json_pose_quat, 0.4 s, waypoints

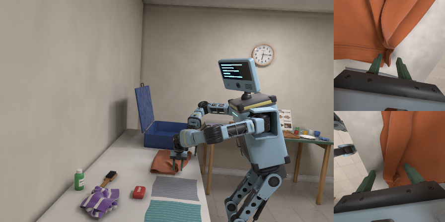R 433 -184 22, 0 0 -100, 100 1 0, 80. L 523 166 31, 0 0 -100, -100 -2 0, 40. Base. Camera 529 1685 662, 6 -99 -16, -100 -7 6
{"right": {"position": [0.433, -0.184, 0.022], "rotation": [0.001, 0.705, 0.710, 0.000], "gripper": 0.080}, "left": {"position": [0.523, 0.166, 0.031], "rotation": [0.002, 0.712, -0.702, 0.000], "gripper": 0.040}, "base": [0.000, 0.000, 0.000]}

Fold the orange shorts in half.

{"right": {"position": [0.428, -0.183, 0.022], "rotation": [0.001, 0.704, 0.710, 0.000], "gripper": 0.060}, "left": {"rotation": [0.003, 0.713, -0.701, 0.000]}}
